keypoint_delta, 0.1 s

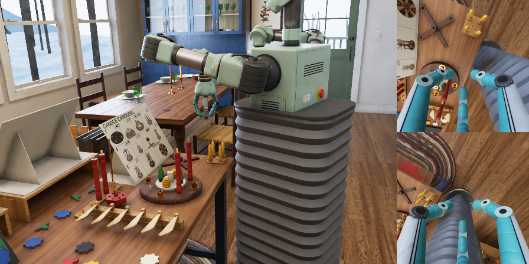R 293 316 1814, 0 100 0, 96 0 -29, 44, tips 0 -30 146, 26 15 147, -26 15 147. L 20 399 1524, 0 100 1, 87 0 49, 35, tips 0 25 146, 22 -13 146, -23 -13 146. Base. Camera 672, -1 30 95, 100 3 0

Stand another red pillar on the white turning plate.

R501501501496499502504499499t500499500i500500499m500500500 L493501496507500504493500497t500507500i505497500m495497500 B500500500
